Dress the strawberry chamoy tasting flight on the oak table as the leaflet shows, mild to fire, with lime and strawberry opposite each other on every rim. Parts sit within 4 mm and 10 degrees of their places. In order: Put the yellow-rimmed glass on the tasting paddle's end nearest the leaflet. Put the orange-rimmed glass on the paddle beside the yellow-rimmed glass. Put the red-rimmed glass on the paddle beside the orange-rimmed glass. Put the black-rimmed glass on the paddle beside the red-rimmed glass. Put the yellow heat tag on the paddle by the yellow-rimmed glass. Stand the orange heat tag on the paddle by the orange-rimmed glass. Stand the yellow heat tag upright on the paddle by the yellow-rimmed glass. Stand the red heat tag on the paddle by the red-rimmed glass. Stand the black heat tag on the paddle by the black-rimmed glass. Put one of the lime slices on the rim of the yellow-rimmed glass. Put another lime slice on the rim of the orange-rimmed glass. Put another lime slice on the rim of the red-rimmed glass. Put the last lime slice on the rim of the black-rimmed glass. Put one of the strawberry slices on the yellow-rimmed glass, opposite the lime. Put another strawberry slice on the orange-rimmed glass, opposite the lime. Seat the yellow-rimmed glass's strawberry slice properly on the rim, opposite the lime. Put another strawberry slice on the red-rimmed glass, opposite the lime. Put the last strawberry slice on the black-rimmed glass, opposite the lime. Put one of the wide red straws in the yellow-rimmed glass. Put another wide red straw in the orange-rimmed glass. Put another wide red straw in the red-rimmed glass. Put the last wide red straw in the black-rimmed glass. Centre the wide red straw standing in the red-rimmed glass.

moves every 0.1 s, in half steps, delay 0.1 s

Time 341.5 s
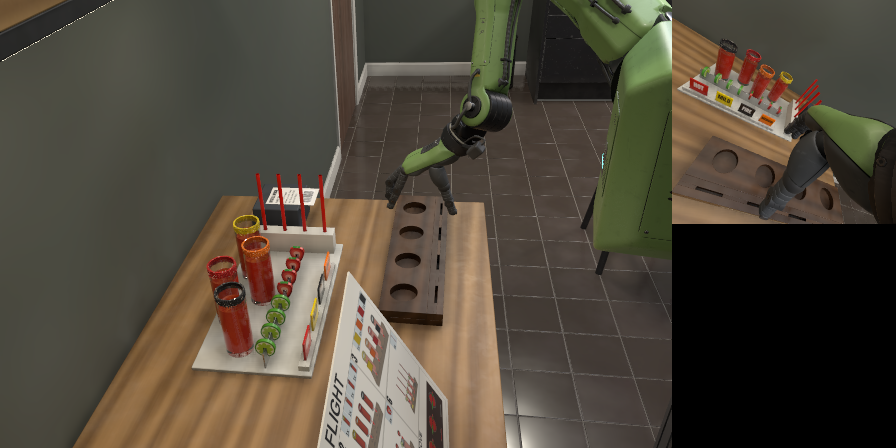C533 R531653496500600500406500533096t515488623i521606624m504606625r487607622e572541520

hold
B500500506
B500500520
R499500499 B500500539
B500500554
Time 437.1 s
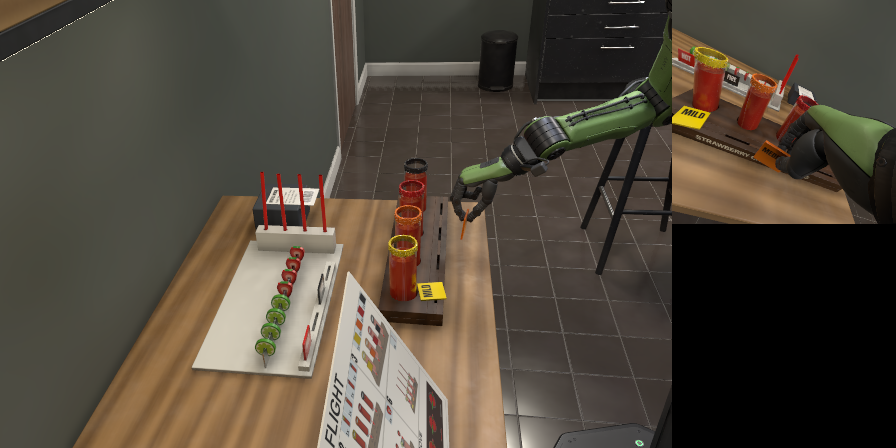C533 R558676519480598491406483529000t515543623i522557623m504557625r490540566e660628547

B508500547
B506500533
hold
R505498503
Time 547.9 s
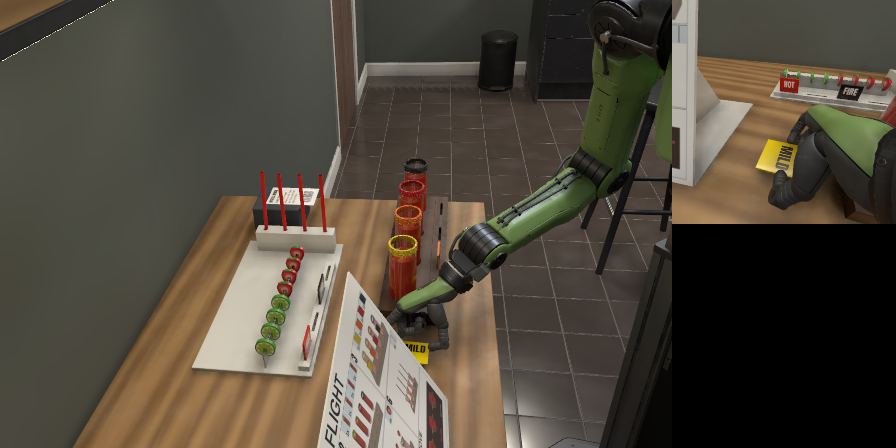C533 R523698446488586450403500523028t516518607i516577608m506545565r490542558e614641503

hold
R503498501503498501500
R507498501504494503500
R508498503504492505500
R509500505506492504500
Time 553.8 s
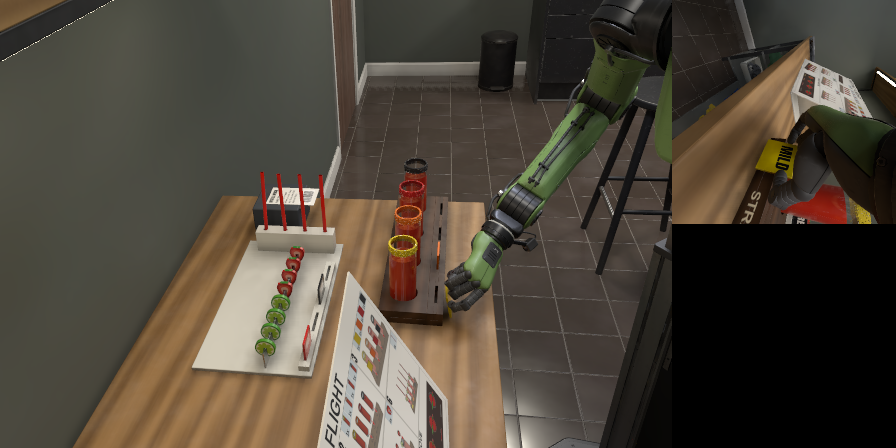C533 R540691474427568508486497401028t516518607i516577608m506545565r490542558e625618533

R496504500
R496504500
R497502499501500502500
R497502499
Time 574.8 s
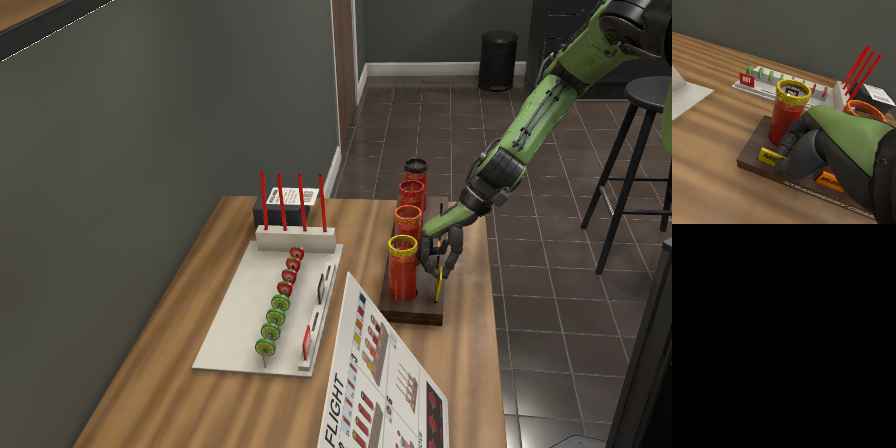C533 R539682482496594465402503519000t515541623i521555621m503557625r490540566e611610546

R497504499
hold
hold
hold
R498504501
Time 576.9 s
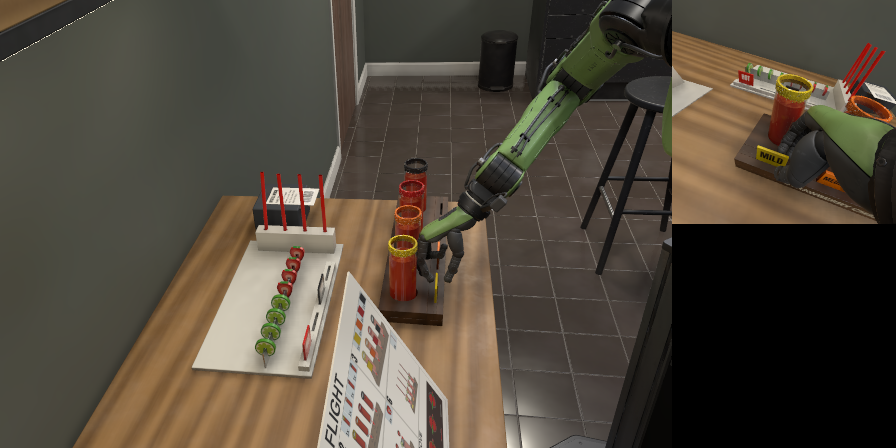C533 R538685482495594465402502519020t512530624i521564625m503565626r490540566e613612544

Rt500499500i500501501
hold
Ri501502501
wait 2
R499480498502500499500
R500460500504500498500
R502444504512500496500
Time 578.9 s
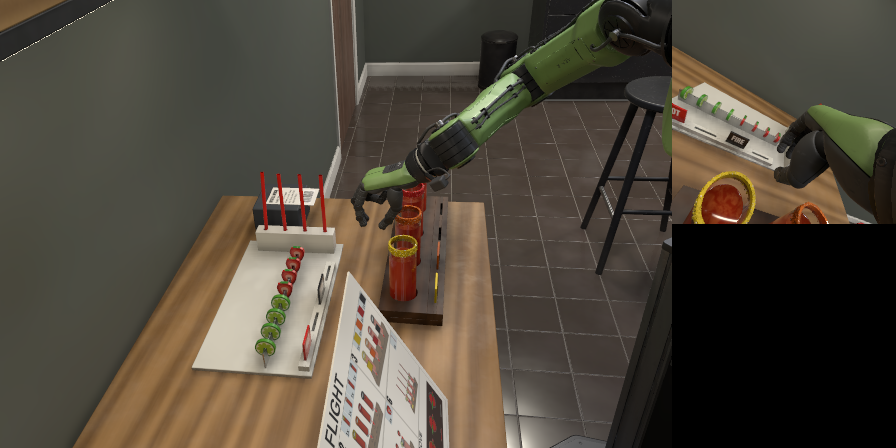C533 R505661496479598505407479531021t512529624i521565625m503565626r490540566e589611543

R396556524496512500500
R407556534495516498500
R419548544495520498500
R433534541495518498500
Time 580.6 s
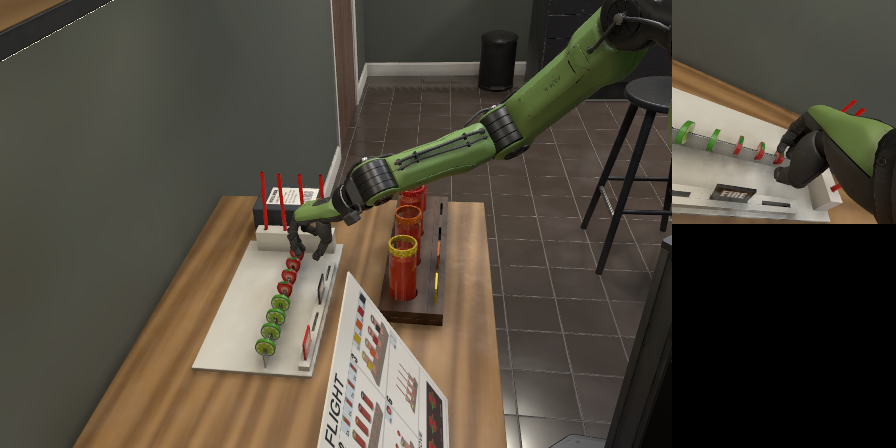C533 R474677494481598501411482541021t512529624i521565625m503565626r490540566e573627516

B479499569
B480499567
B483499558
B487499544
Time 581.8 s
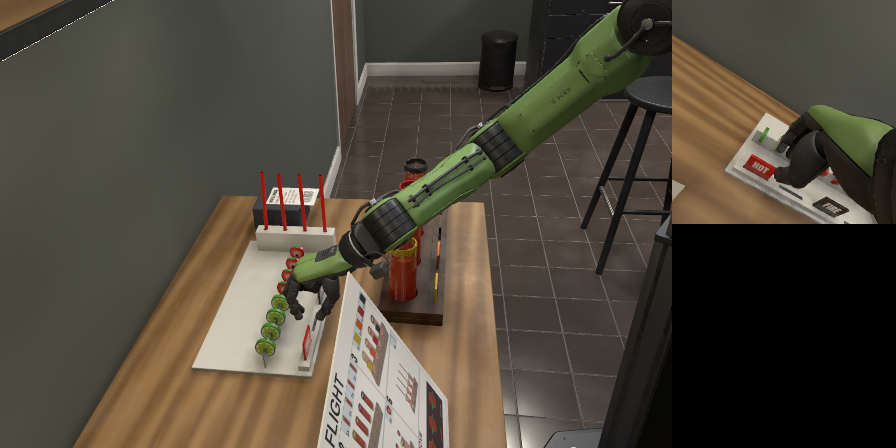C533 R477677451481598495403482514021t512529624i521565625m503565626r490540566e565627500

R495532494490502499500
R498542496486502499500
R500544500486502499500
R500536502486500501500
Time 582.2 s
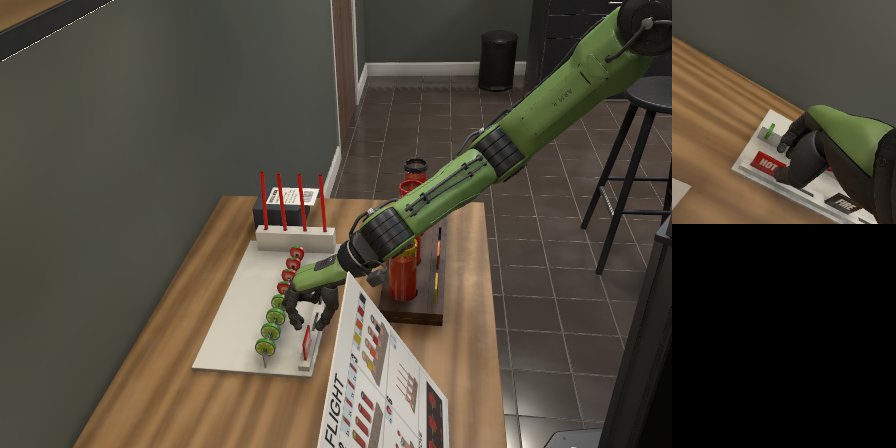C533 R477684449482598488403484517021t512529624i521565625m503565626r490540566e567629498

R500522502
hold
hold
hold
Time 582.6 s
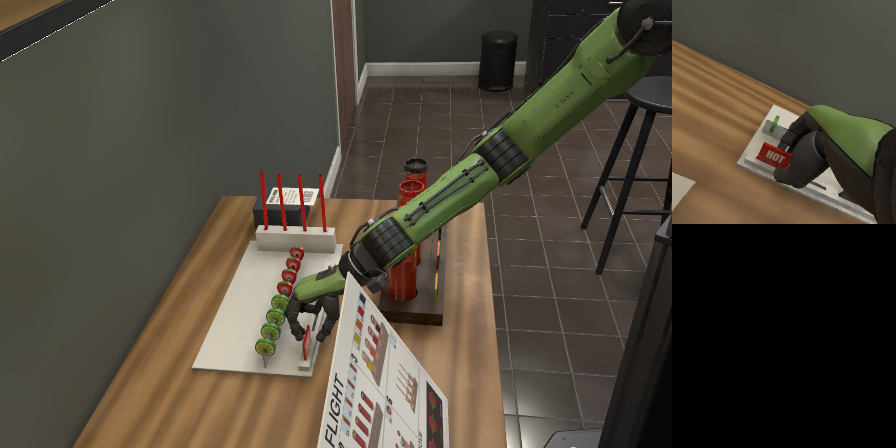C533 R477688449481597484403484518021t512529624i521565625m503565626r490540566e567630498

Rt500506500i500496500m500497501
Ri500494498
Rt500507500i500494498m500496500
Rt501508499i500494498m500495499
Rt502509499i500494498m500495499
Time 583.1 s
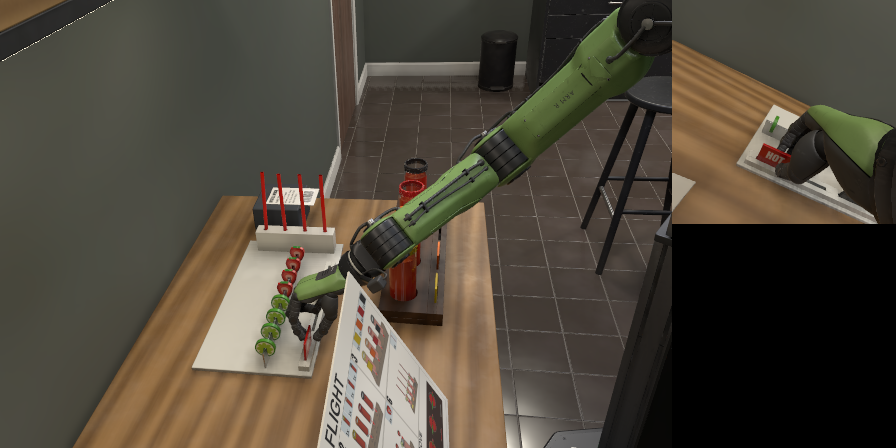C533 R477688449481597484403484518009t512536624i521559624m503562626r490540566e567630498

Rt502509498i500494497m501495498
Rt502508498i499494498m501495499
Rt503512496i499494498m501495498
Rt503512496
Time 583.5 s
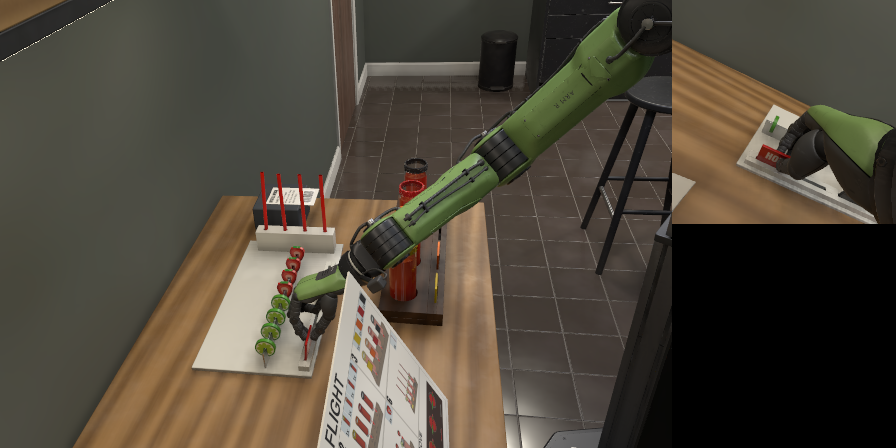C533 R477688450481597484403484518000t513541624i521556623m504557625r490540566e567630498

Rt503513495m500494497
Rt504513495
Rt504514495
R502496498
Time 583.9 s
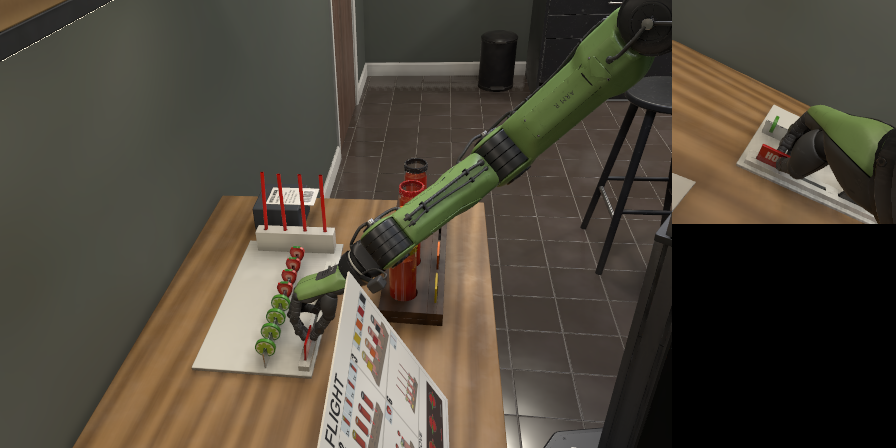C533 R476688449481597484403484518000t514542624i521556623m504556625r490540566e567630498

R502480498500502502500
R502462500500502504500
R507454505497496508500
R511456511493490513500
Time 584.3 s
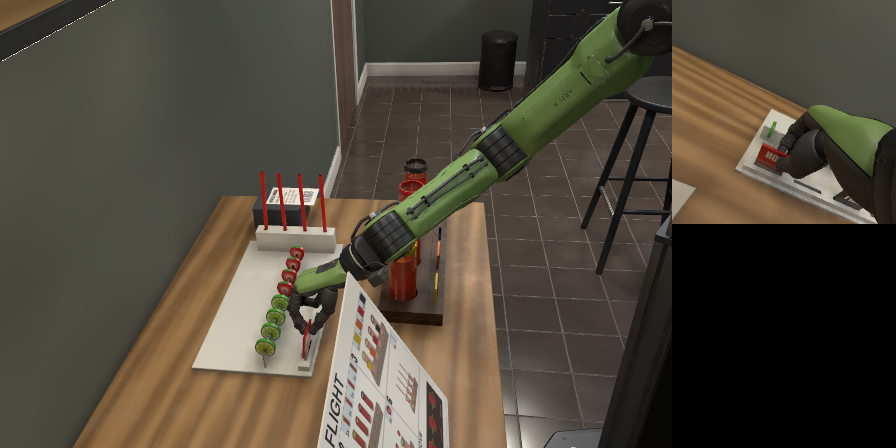C533 R477683449479596484403483519000t514542624i521556623m504556625r490540566e567629499

R520460514488482515500
R524460514484476516500
R526462513483472512500
R524458514485470508500
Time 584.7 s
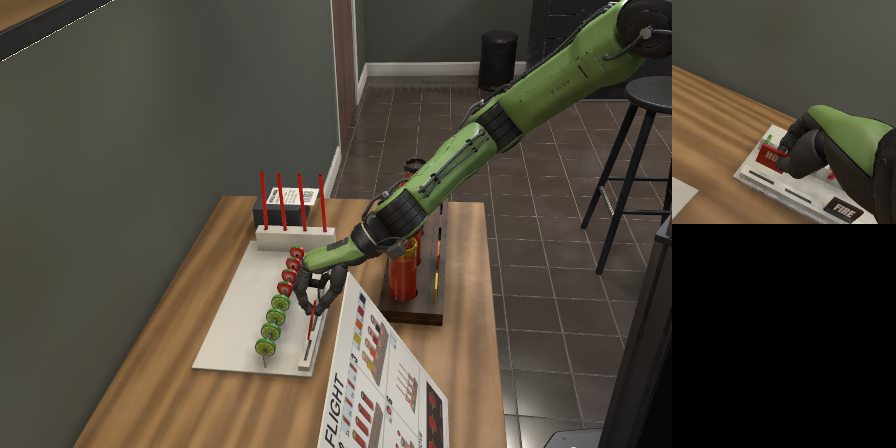C533 R480674452472592472404473507000t514542624i521556623m504556625r490540566e568621513

R521456510484468504500
R519454506486468499500
R516454502489468493500
R514454499491466491500
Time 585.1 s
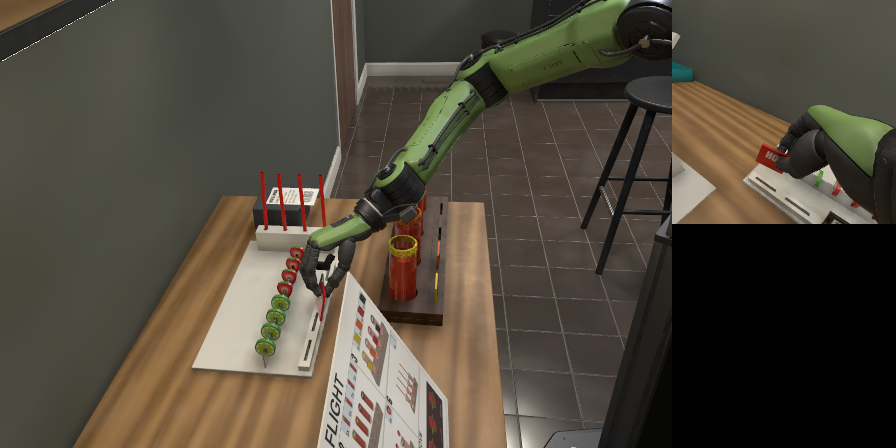C533 R485664453480588456405472486000t514542624i521556623m504556625r490540566e561598529

R511454493495466486500
R507456489496468484500
R504458485498470482500
R502460484500474484500
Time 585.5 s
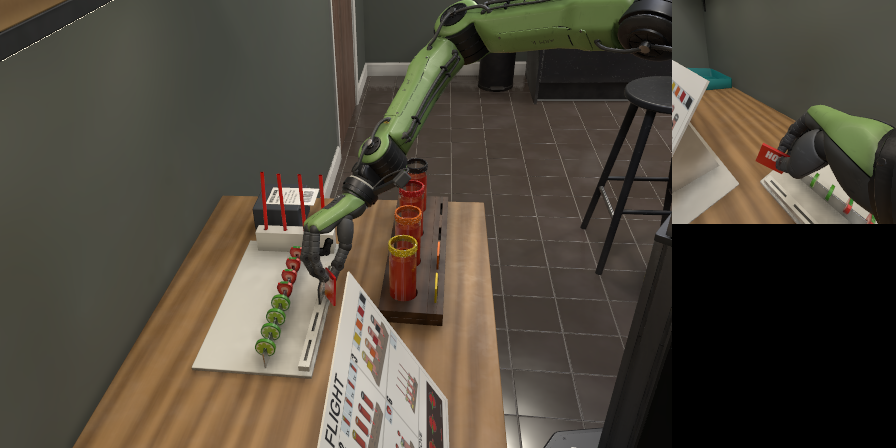C533 R487656451498587451408479468000t514542624i521556623m504556625r490540566e553582529

R503466486503478486500
R503474488503484488500
R501486494501490492500
R500494498
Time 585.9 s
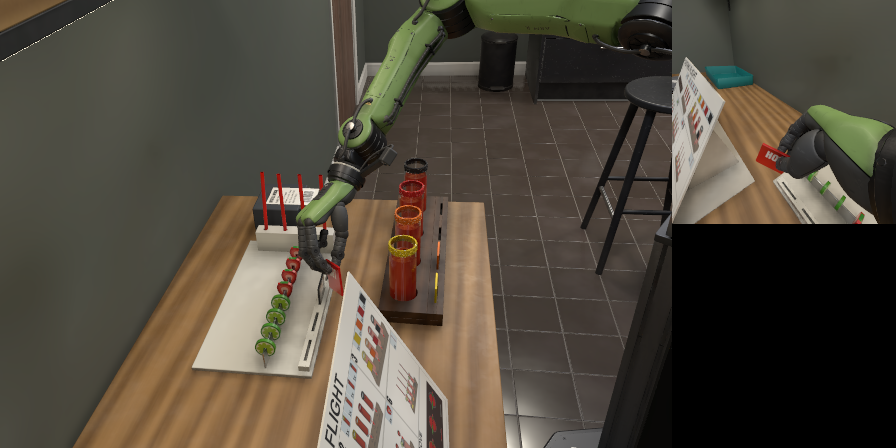C533 R488649448513587453412489455000t514542624i521556623m504556625r490540566e545568523

hold
hold
hold
hold
B499500496
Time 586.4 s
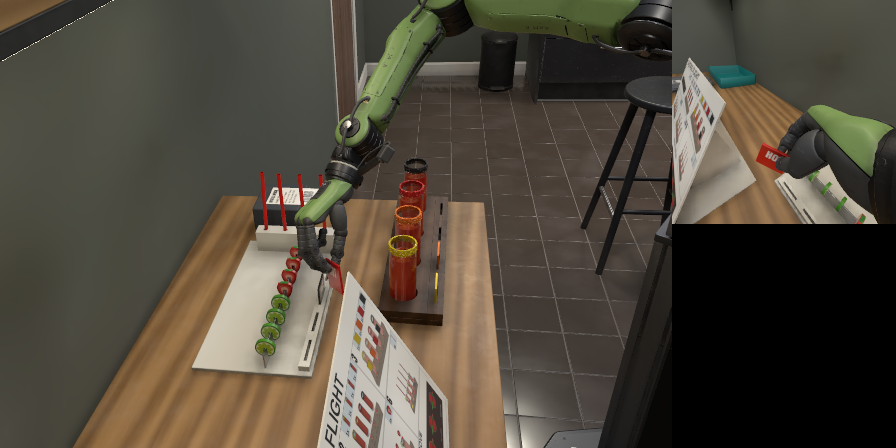C533 R488649448514587453412489454000t514542624i521556623m504556625r490540566e545566522

B497500486
B494500471
R502500504 B491500456
R503500506 B489501444
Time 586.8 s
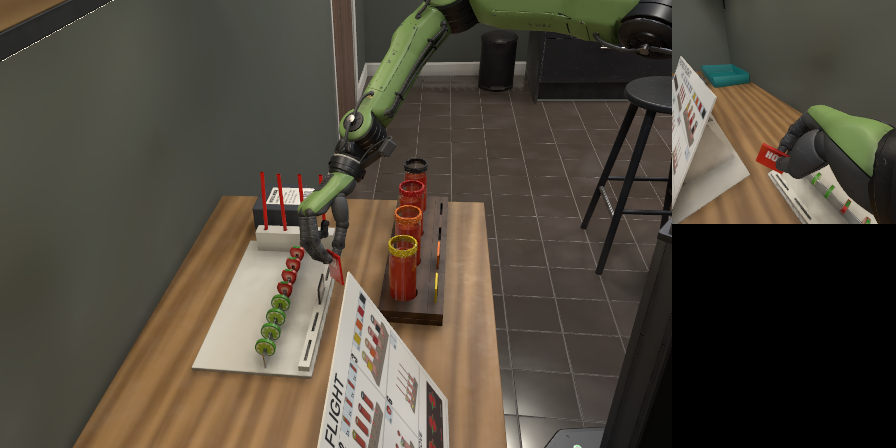C533 R489649458512587452410490458000t514542624i521556623m504556625r490540566e548566527

B487501434
R501498504 B486501428
B485501425
R500500500500502500500 B485501424
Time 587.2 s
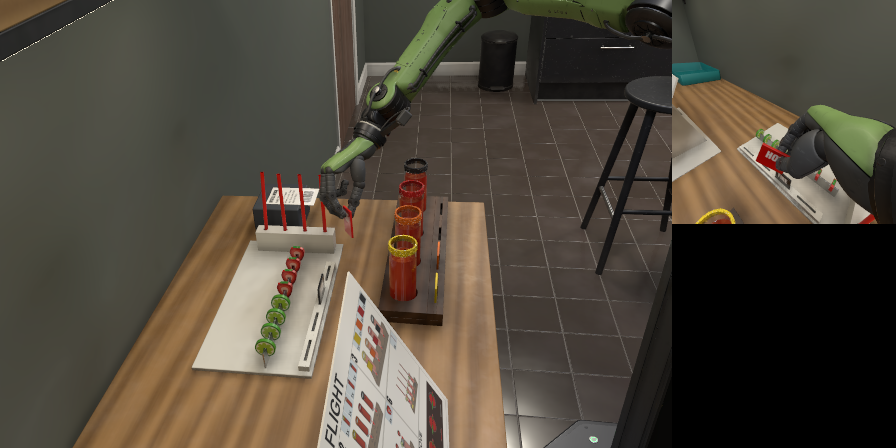C533 R499649499501587451403489479000t514542624i521556623m504556625r490540566e573567555

B485501428
R501500497 B487501435
B489501445
B491500457
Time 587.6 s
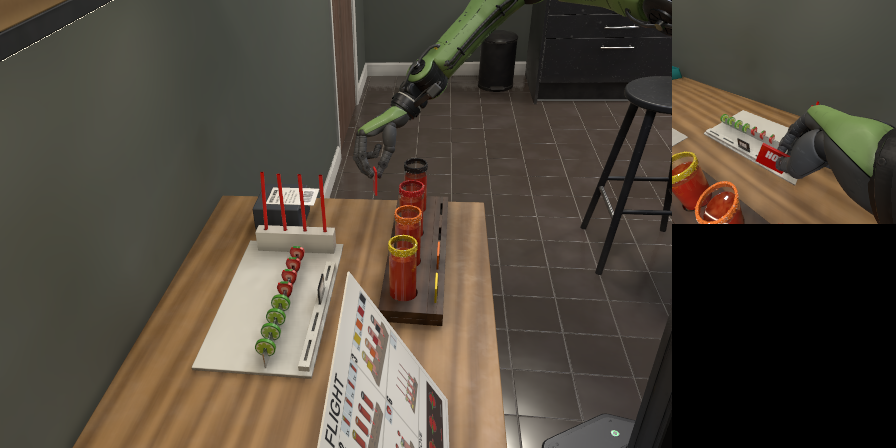C533 R513649529492587451401489497000t514542624i521556623m504556625r490540566e593567569

R497500495 B494500472
B497500487
R497498495500498500500
R497500495
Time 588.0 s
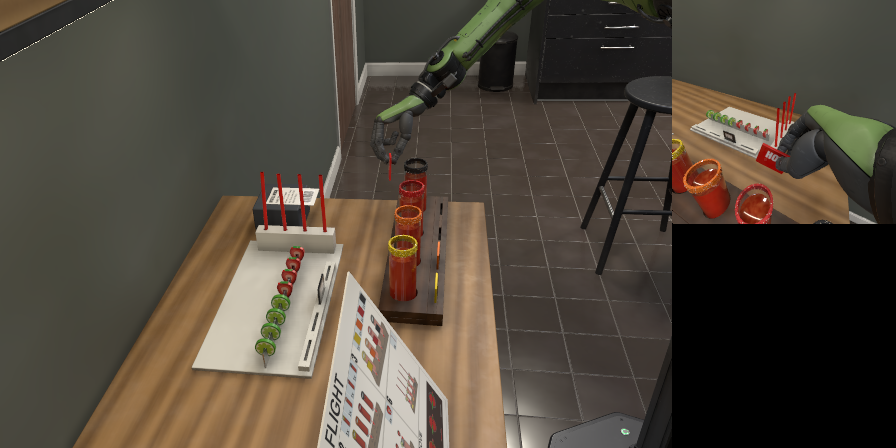C533 R520649540488587452401489504000t514542624i521556623m504556625r490540566e605567576

hold
hold
hold
R499504508507498503500
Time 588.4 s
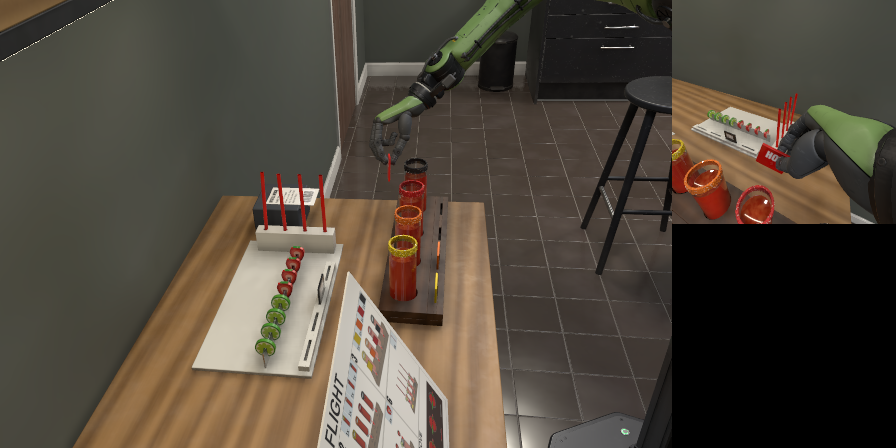C533 R519649539489587452401489503000t514542624i521556623m504556625r490540566e605567576

R497510517516498506500
R495512521526498509500
R494512519533500508500
R493510515537504510500
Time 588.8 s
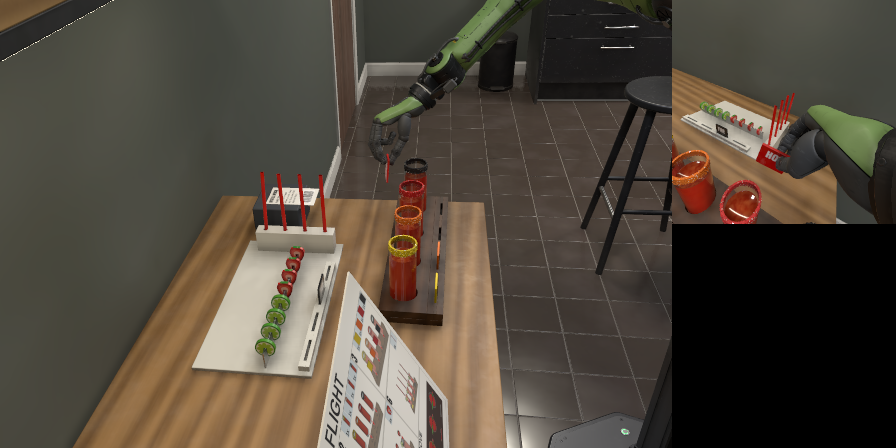C533 R518651543486592463401485500000t514542624i521556623m504556625r490540566e605567576

R494504509540508511500
R500500503539510509500
R507494500539512509500
R515492497539514509500
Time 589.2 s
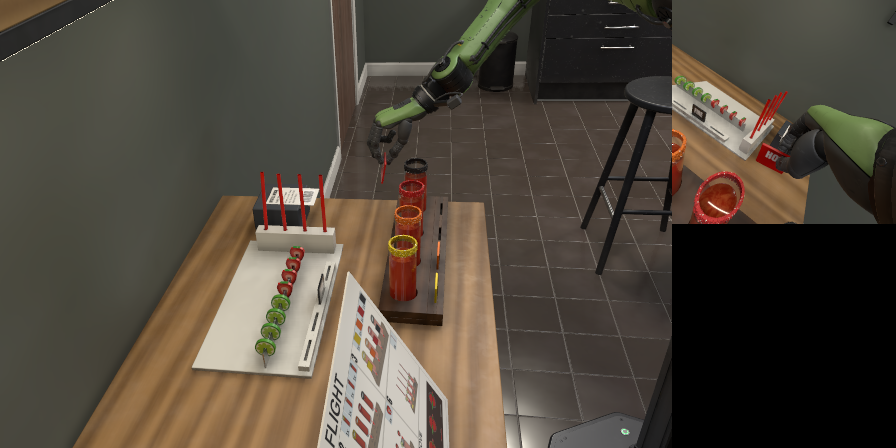C533 R517652546478597490402478501000t514542624i521556623m504556625r490540566e603565576

R525486497537516508500
R538484495536518506500
R550482494534518503500
R569486493532518500500
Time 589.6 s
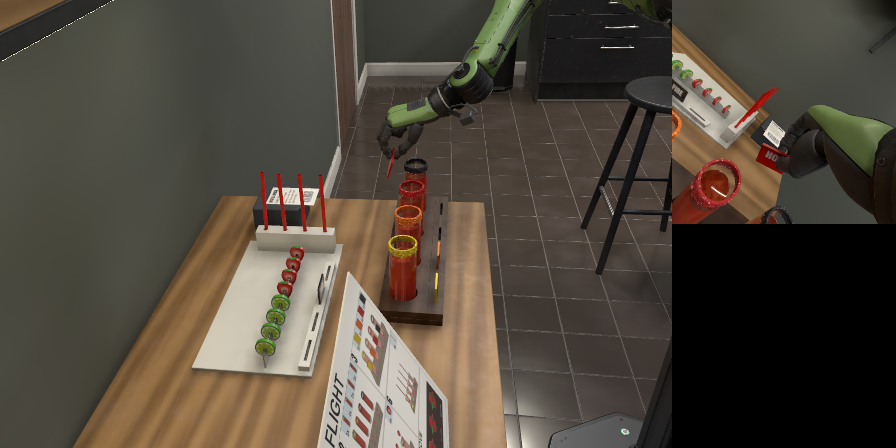C533 R523650546473595518404472505000t514542624i521557623m504556625r490540566e603564575

R585494491527518496500e517522507
R598520486512514489500e530536511
R599546481496510483500e547550513
R577568477480504482500
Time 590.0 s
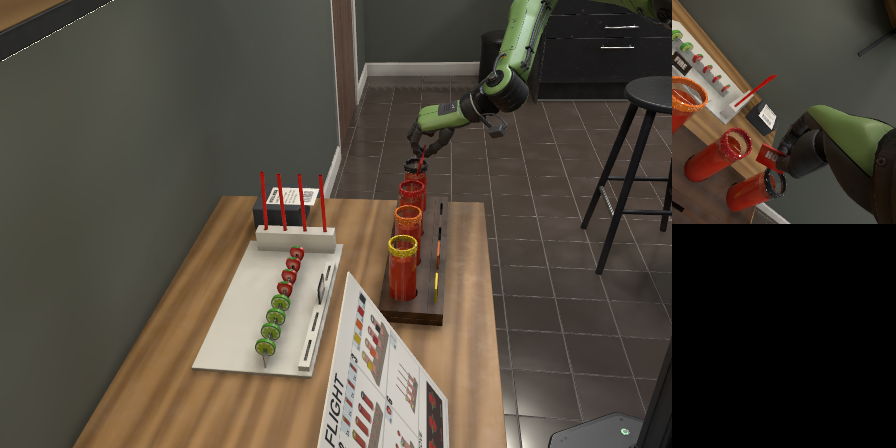C533 R541650544481592534404475512000t514542624i521557623m504556625r490540566e606568577

R549580475468498486500
R524580475461496491500
R511572477458494496500
R500562480457494499500
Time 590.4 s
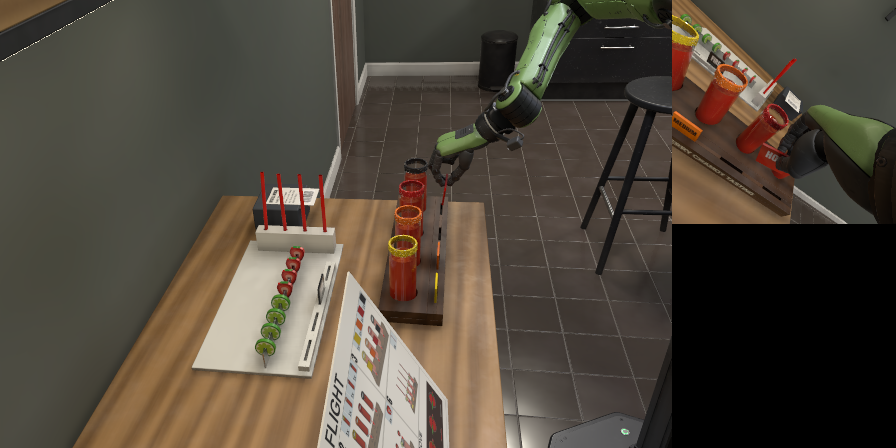C533 R550666538489599512402487515000t514542624i521557623m504556625r490540566e620582579

R494554485457494501500
R490546490459496505500
R488538494465496506500
R490528497471498508500
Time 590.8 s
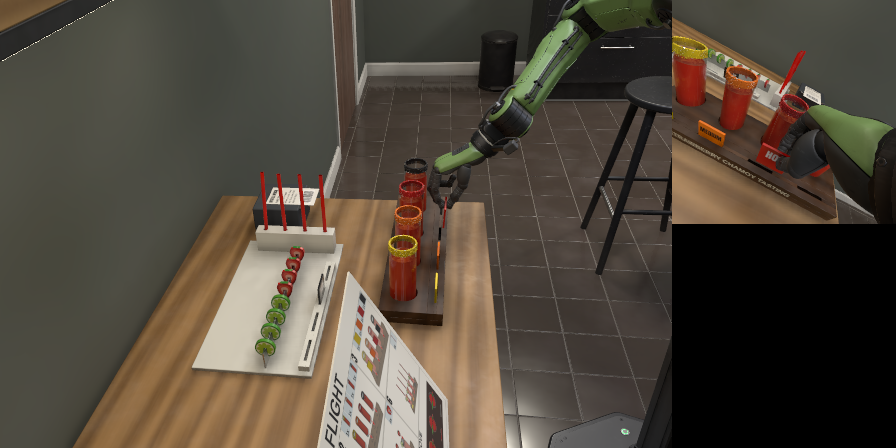C533 R549677535487598482402490515000t514542624i521557623m504556625r490540566e628591578

R492520499477498506500
R494510499488500504500
hold
hold
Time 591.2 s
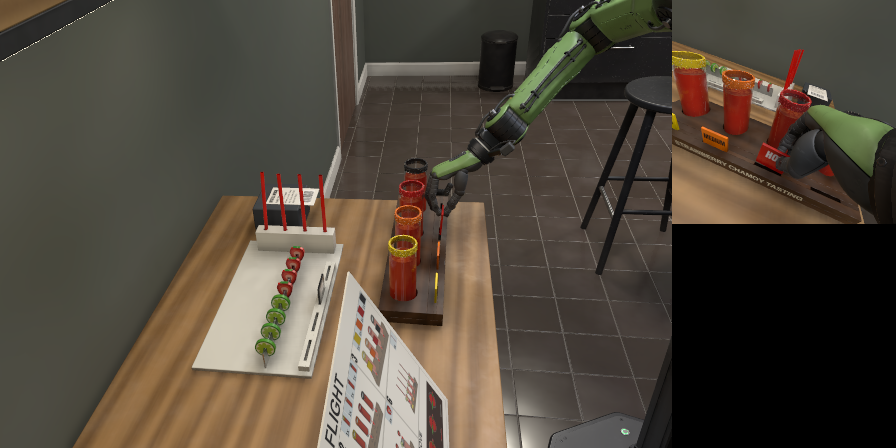C533 R548680534484594470402488515000t514542624i521557623m504556625r490540566e632597576

hold
R498500497
R497502495500500503500
R497504495
R497504495501500502500
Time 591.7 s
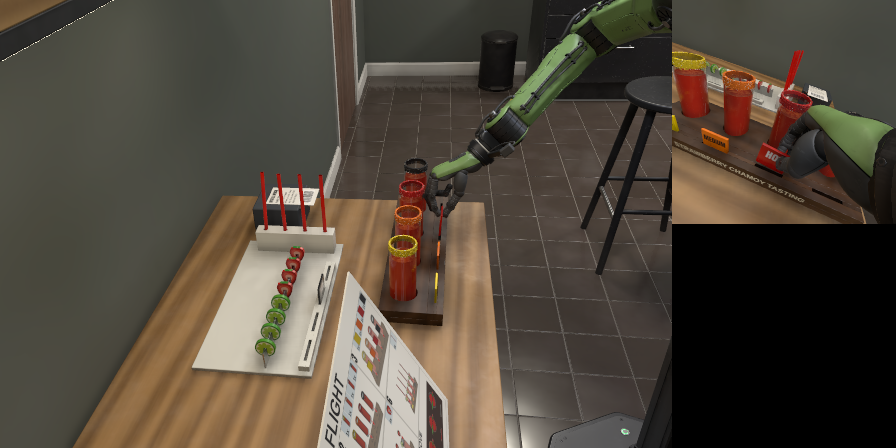C533 R547681533483594470402487515000t514542624i521557623m504556625r490540566e633598575

R498506497501500502500
R499508498501500502500
R500508500
R502508499
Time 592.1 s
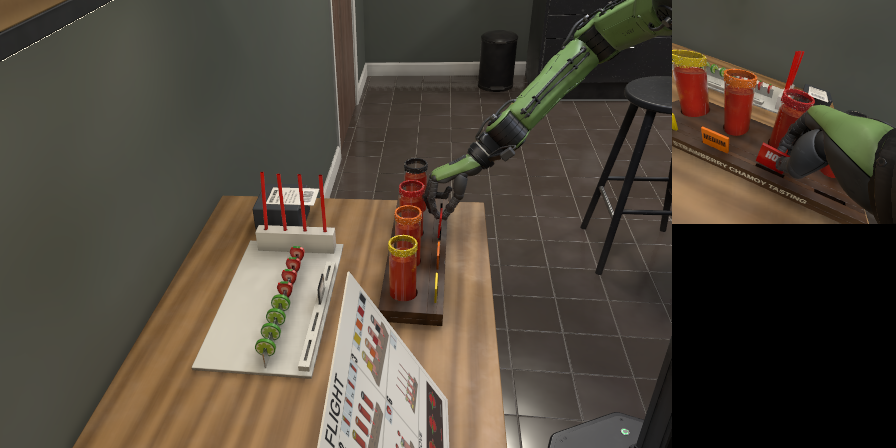C533 R547682533482594470402486515000t514542624i521557623m504556625r490540566e635601574

R506506498
R510504497
R514504500499500496500
R513502501
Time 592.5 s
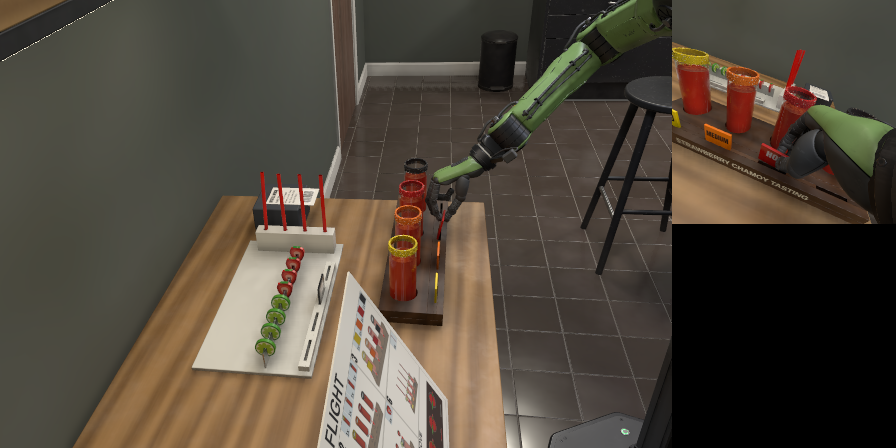C533 R548683532482594470402486515000t515542624i521556623m504556625r490540566e636602573

hold
R503500500
R498500504
R493502507
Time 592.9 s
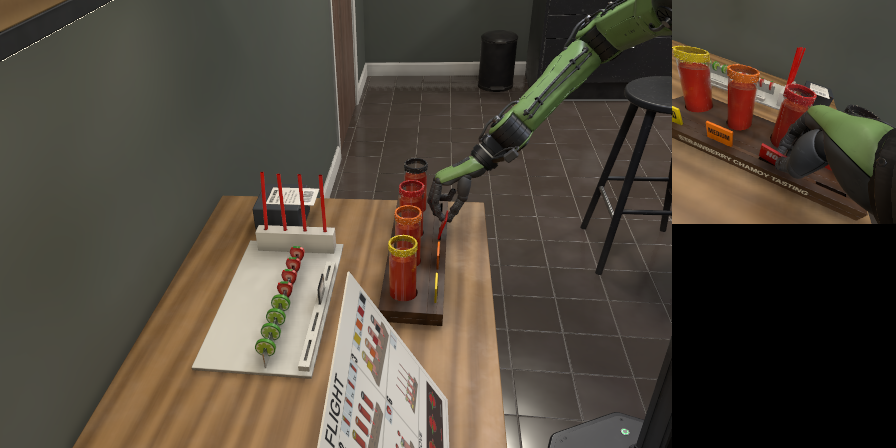C533 R549683533483594470402487515000t515542624i521556623m504556625r490540566e636601574

R491502509500500503500
R495504506
R497504502
R498504501
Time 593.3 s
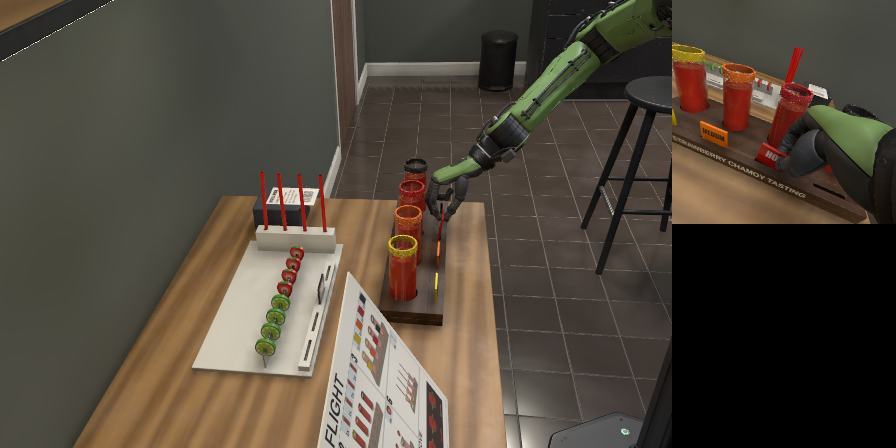C533 R548684534482594470402486515000t515542624i521556623m504556625r490540566e636602573

hold
R500502500
hold
hold
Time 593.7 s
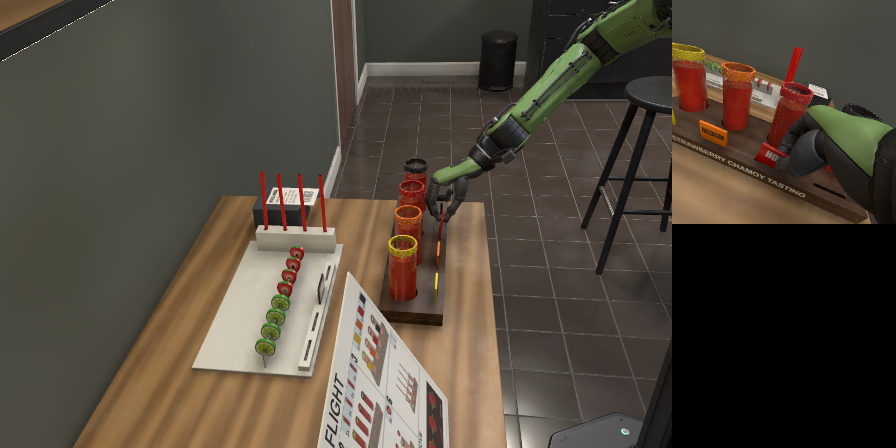C533 R548684534482594470402486515000t515542624i521556623m504556625r490540566e636603573

R499504498501500502500
R497506500
R497508500501500502500
R498508501501500502500
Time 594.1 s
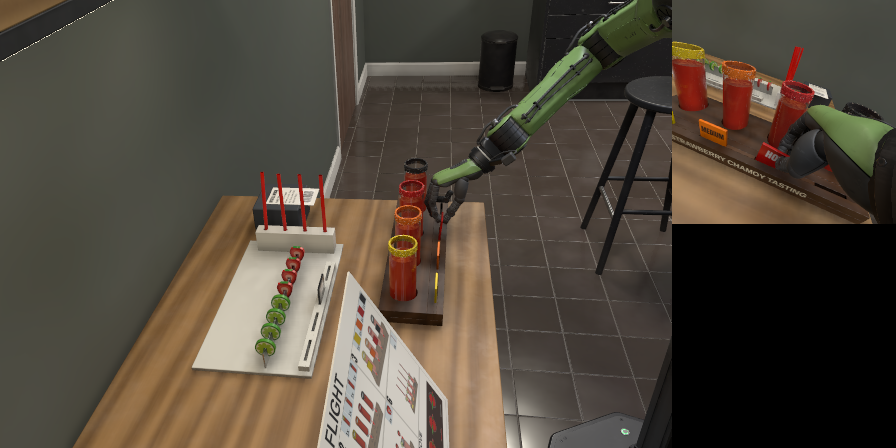C533 R548685534481593470402485515000t515542624i521556623m504556625r490540566e637604572

hold
hold
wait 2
Rt500495500i500503500m500503500
Rt501496500i499503500
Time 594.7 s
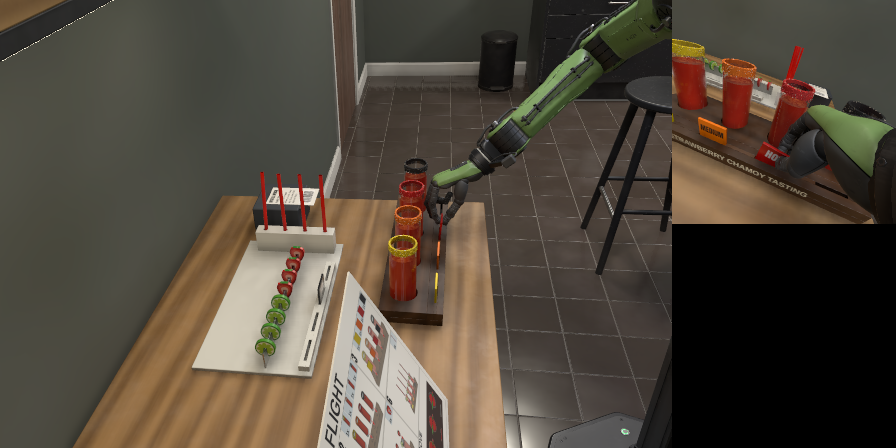C533 R548686534480593470402484515000t515542624i521557623m504556625r490540566e637606571

Rt502497499i499503500m501503500
Rt501495500i499503500m501503500
Rt499493501i500503500m500503500
Rt497491501i501505501m499503500
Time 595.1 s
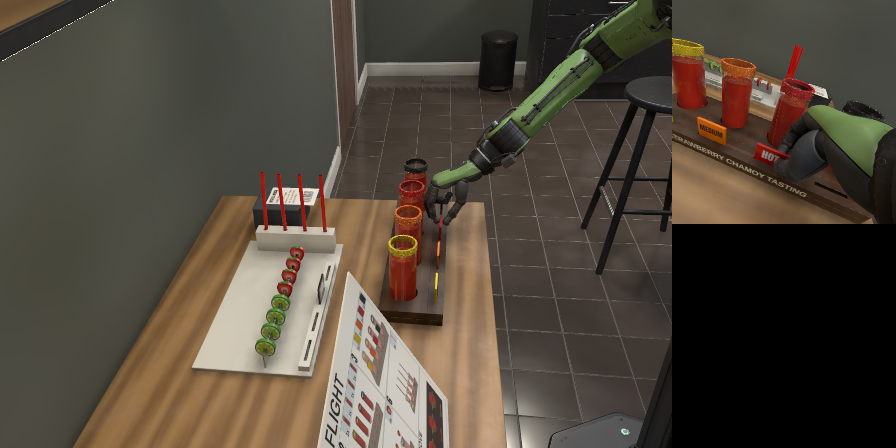C533 R548686535480594471402484515007t516538623i520560623m505559625r490540566e637606571

Ri501503501m499504500
Ri500501501
hold
hold
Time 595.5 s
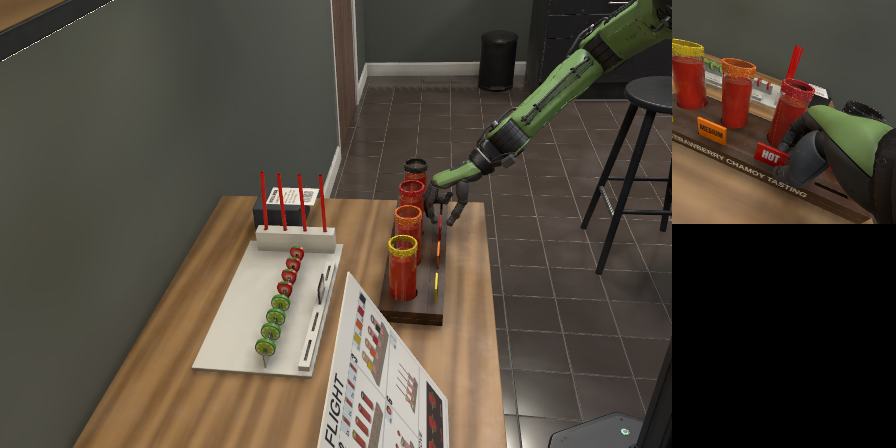C533 R548686535480593471402484515019t514529624i521564624m504564625r490540566e637606571

Ri500500501
hold
R499498498i500501501
R499482498505500497500
R499466498510500493500
R500456500517502490500
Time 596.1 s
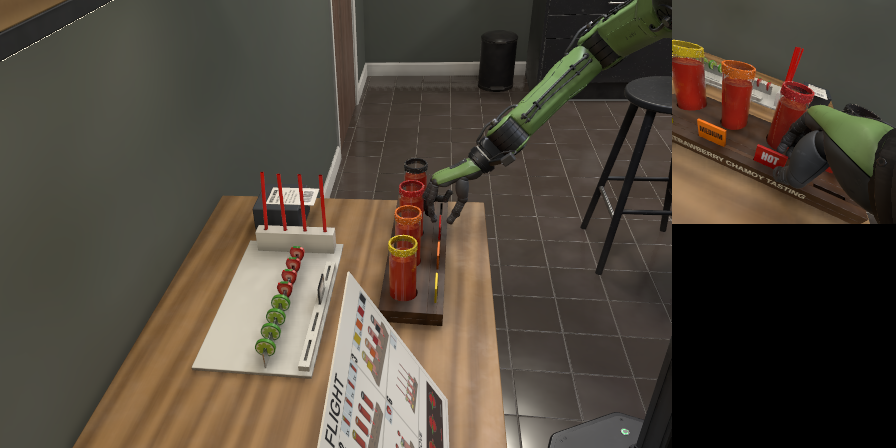C533 R547684534481594473402485515020t514529624i521564626m504564625r490540566e637604572

R501452504525506490500
R504448509530510491500
R508446514534514493500
R507442517537516496500
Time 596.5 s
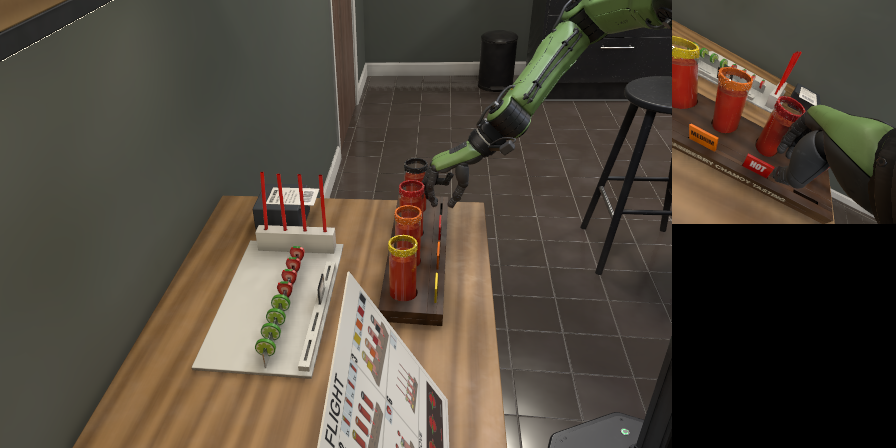C533 R548674537487599491402488518020t514529624i521565626m504564625r490540566e628592577

R500436520537514500500
R470434524533508508500
R440440526525502514500
R407462525508494519500
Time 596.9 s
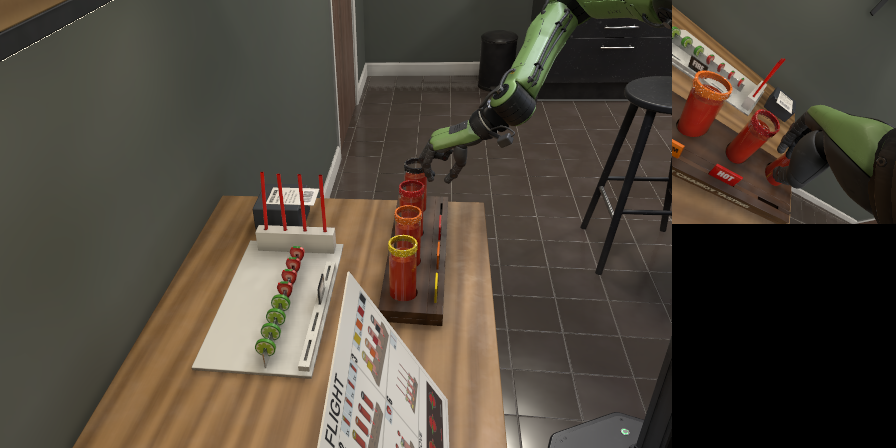C533 R542660543482597517405479522020t514529624i521565626m504564625r490540566e617582578

R387484521496488522500
R381502509489482525500
R385516491483480527500
R391530465483482527500
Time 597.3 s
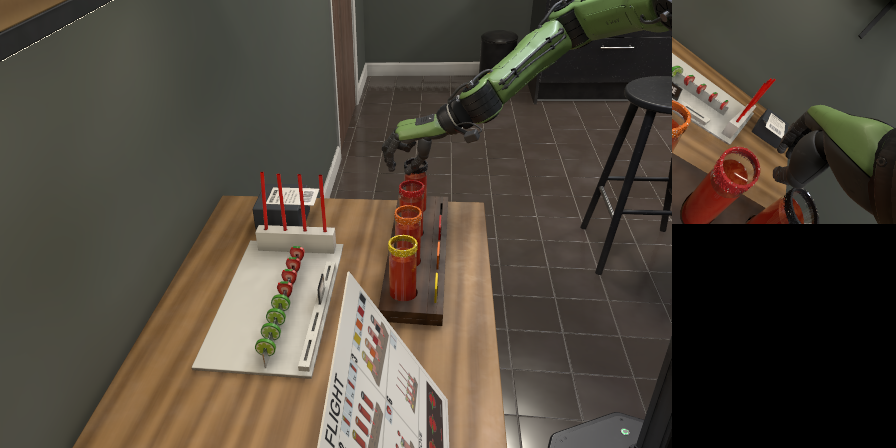C533 R523658545468594511407467515020t514529624i521565626m504564625r490540566e620594575

R398538440484486526500
R410542415487490519500
R423540400490496510500
R437540388492502499500
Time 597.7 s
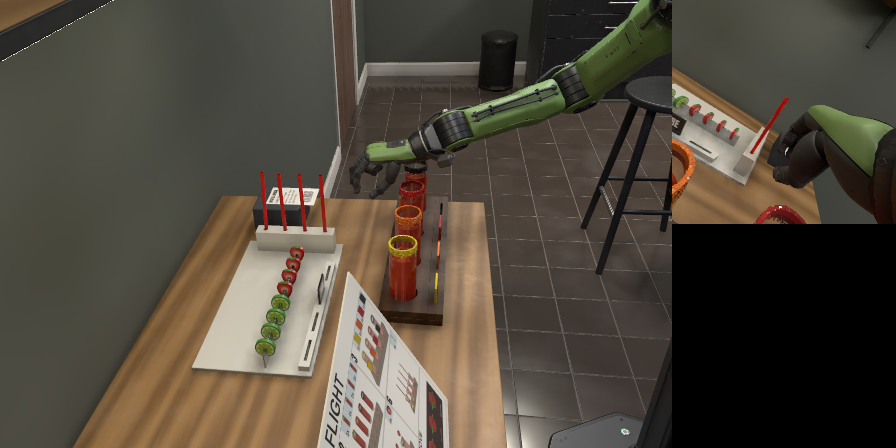C533 R504666532454589498412454511020t514529624i521565626m504564625r490540566e619622556

R445538382492506486500
R451534383493508476500
R450526386493506470500
R448516390493502470500
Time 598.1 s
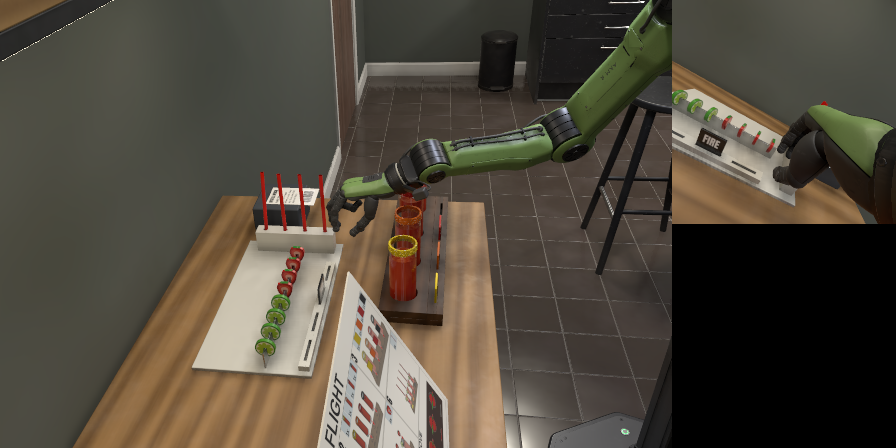C533 R493674509465593495408466517020t514529624i521565626m504564625r490540566e606636528

R447508398494498475500
R457500415494496482500
R468496434496496488500
R484496464497498492500
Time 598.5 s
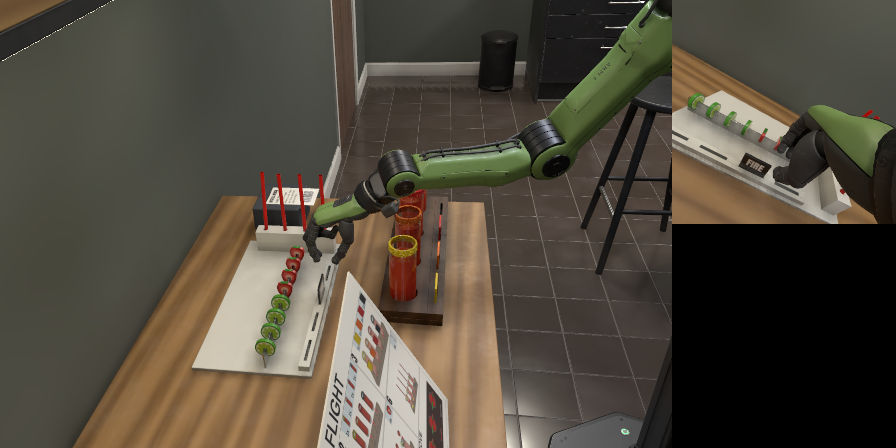C533 R483676489481598491403482517020t514529624i521565626m504564625r490540566e590633508

R493498487
R500500500500500500500
hold
R502502499
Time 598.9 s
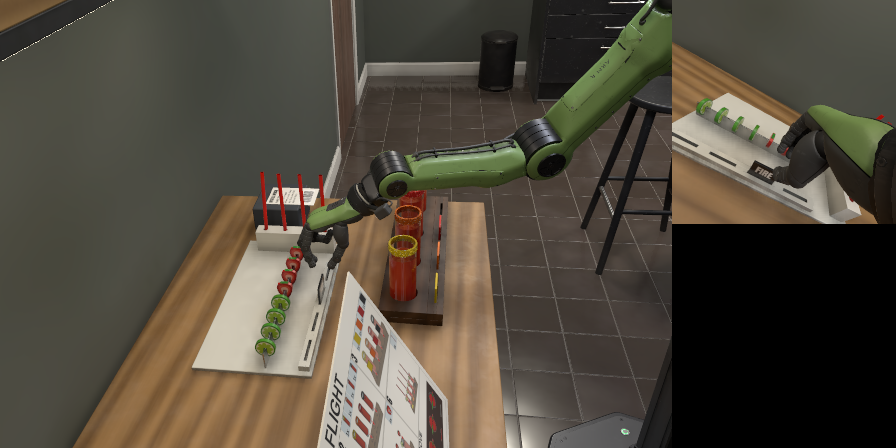C533 R482675486483598490403485516020t514529624i521565626m504564625r490540566e586630504

R500512500
R501524502498500501500
R500538503
R502548503498500501500
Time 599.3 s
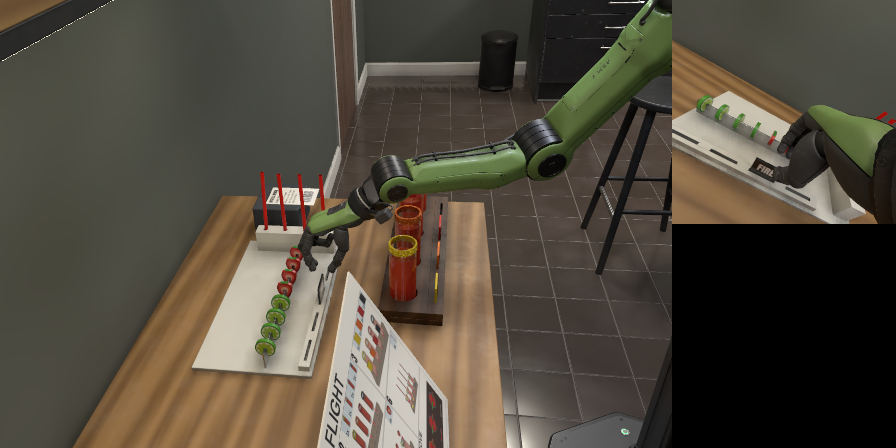C533 R482679486482598490403484516020t514529624i521565626m504564625r490540566e587631503

R501546502498500501500
R500538500498500501500
R500522500
R500508500
